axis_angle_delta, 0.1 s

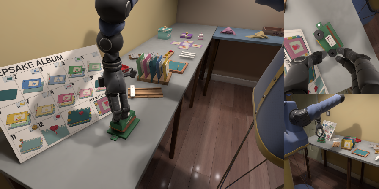R 609 117 97, 0 0 -100, -80 60 0, 27, tips 0 -26 176, 15 24 178, -15 24 178. Base. Camera 303 552 509, 36 -77 -54, -90 -43 1

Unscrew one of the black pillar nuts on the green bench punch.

position: -0.1 0.0 -0.1; rotation: -0.02 0.00 -1.00 23.5; thumb: 0.0 0.1 0.0; index: 0.0 0.0 0.0; middle: 0.0 0.0 0.0
base: 0.0 0.0 0.0
